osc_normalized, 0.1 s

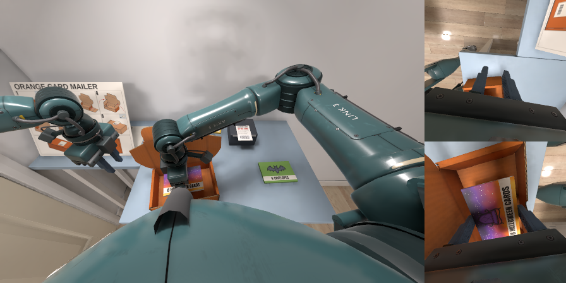R 338 36 79, 1 -1 -100, -100 1 -1, 87. L 398 235 142, -1 0 -100, 94 -34 -1, 30. Base. Head -11 49. Camera 106 -15 515, 65 -13 -75, -20 -98 0

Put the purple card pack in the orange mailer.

[0.004, 0.003, -0.082, 0.000, 0.000, 0.000, -0.52, 0.000, 0.000, 0.000, 0.000, 0.000, 0.000, 0.45, 0.000, 0.000, 0.000, 0.000, 0.000]
